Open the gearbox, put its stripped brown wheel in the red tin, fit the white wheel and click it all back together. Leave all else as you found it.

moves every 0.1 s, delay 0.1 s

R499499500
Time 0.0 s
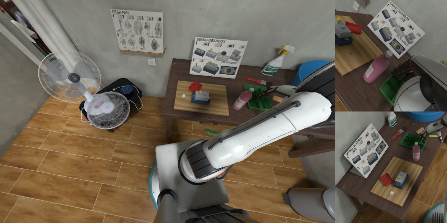C560 R660658350500600500484500599136t521485675i530648677m506649678r482650673l460647646e585546285

hold
Ri501500500m501500500r500485502l500497502
Ri503500500m502500500r501441491l502469509
Ri503500500m503500500r502417458l509424494
Rr503431425l510414454
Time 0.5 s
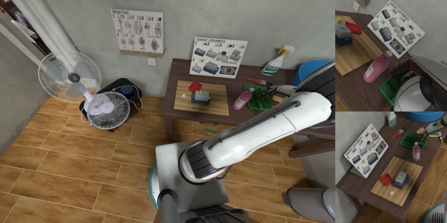C560 R660658351500600500484500599136t521485675i532648677m507649678r483606670l462625654e585546285

Rr502469435l506446436
Rl501487452
Rr501500492l499502479
Ri501498501r501500497l501502492
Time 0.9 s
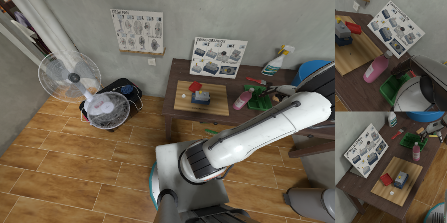C560 R660658351500600500485500599136t521484675i533648677m509649678r485557596l469555591e585546285

R499491500t500506501i501491501m500494500
R499477500t500511502i500486501m500488500l501500498
R496463501500501500500t500512501i500488500m500488500
R491456503500503500500t500512500i500490499m500488500
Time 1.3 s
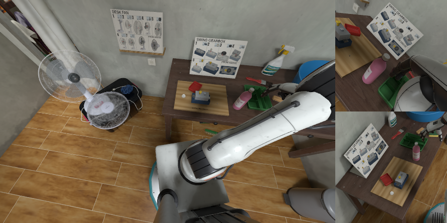C560 R660651351500600501485499599124t521493677i533636678m509640678r486557594l470555585e584545284

R484454506500504500500t500510500i500489500m500488500
R477456509500503500500t500511500i500488500m500488500
R471460511499503500500t500512500i500487500m500488500
R467463513499503501500t500510500i500488500m500488500
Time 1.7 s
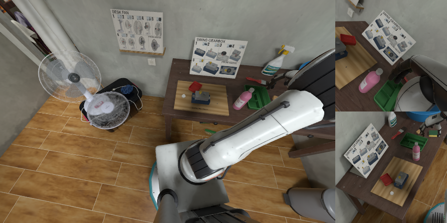C560 R652632354501600501490499599095t521507677i534621678m509625678r486557594l470555585e572538281

R464467514500503501500t500510500i500488500m500488500
R461470516500504501500t500510500i500488500m500488500
R459473517500504500500t500510500i500488500m500488500
R458476517500503500500t500510500i500488500m500488500
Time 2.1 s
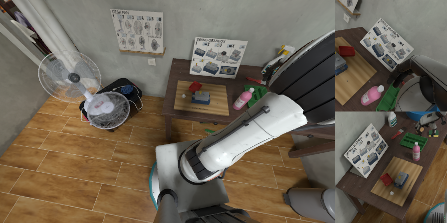C560 R636618360500600500496500600066t521520677i534606678m509609678r486557594l470555585e557532277

R457478517500503501500t500510500i500488500m500488500
R457479518501503501500t500510500i500495500m500488500
R456481518501503500500t500511500i500494500m500495500
R456483517500503500500t500511500m500495500
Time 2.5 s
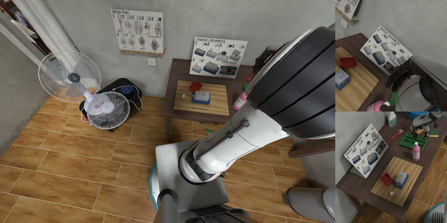C560 R615608369501600500502500600038t521534677i534593678m509593678r486557594l470555585e541529270

R455484518500503501500t500504499i500496499m500497499
R455485519501503501500t501515496i499491498m500489497r500501497l501501497
R455486519501503500500t500501500i500499500m500499500r500501500l501500500
R454487518501503500500t500510498i499496499m500497499r500500499l500500498
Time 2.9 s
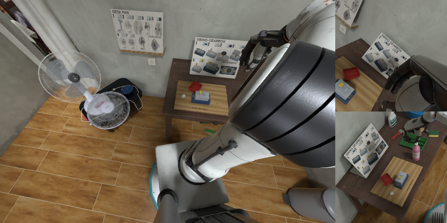C560 R598602376501600500506500600019t522546675i533586677m509586676r486557592l470556583e536528265

R454490518501503501500t499495502i501505501m500504502r500500502l500500501
R454491519501503501500t499498501
R455495519500503501500
R453498519500503501500
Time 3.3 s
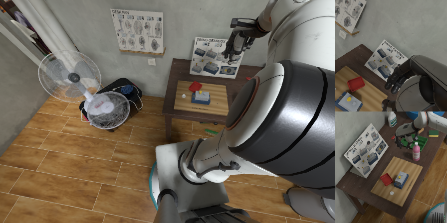C560 R578598384501600500511500599025t521544676i534590678m509589678r486557594l470556584e533529259

R461506516501503500500
R474513511501502500500
R485513506501501501500
R495506502
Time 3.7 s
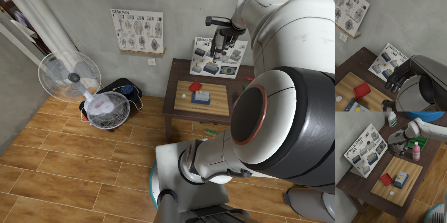C560 R563602391501600499515501599026t521543677i534590678m509590678r486557594l470556584e534529258

hold
hold
hold
hold
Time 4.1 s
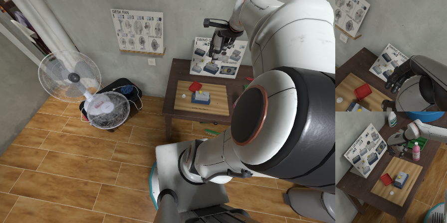C560 R563603391500600500515500599026t521543677i534590678m509590678r486557594l470556584e534529258

R500500499
R500503499
R500507500e500508500
R500512500e500515500
R500517499e500519500
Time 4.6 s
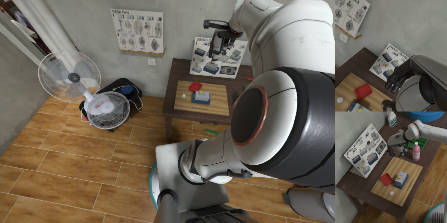C560 R563604391500600500515500599026t521543677i534590678m509590678r486557594l470556584e534529258

R500520499e500519500
R500524500e500520501
R500524500e500521501
R500523499e500521500
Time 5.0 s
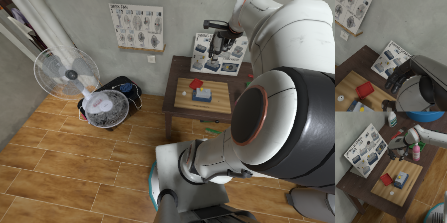C560 R564607391500600500515500599026t521543677i534590678m509590678r486557594l470556584e536532259

R501520499e500520500
R501518500e500520500
R500519500e500521500
R500520499e500521500
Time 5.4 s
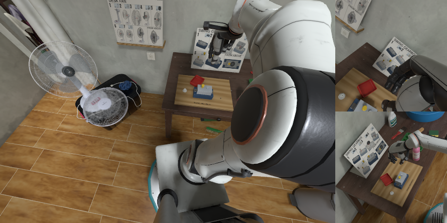C560 R562605393500600500514500599026t521543677i534590678m509590678r486557594l470556584e535529261

R500521499e500521500
R500520499e500521500
R500520500e500520500
R500518500e500520500
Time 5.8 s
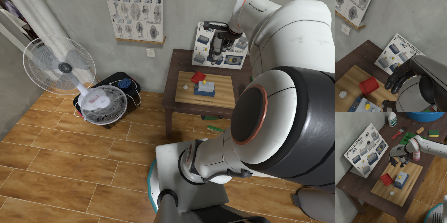C559 R562603391500600500516500599026t521543677i534590678m509590678r486557594l470556584e533527259

R500520500e500520500
R500520499e500521500
R500520499e500521500
R500519500e500521500
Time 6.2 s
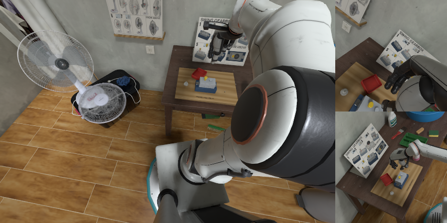C560 R562608391500600500516500599026t521543677i534590678m509590678r486557594l470556584e533532259

R500520500e500521500
R500522499e500521500
R500520499e500521500
R500520500e500521500
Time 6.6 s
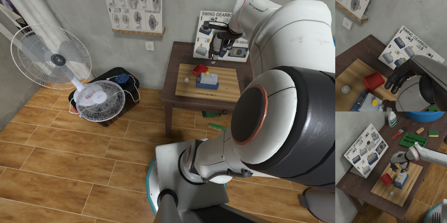C559 R562607396500600500514500599026t521543677i534590678m509590678r486557594l470556584e535531264

R500519500e500521500
R500516499e500521500
R500511499e500518499
R500506500e500510500
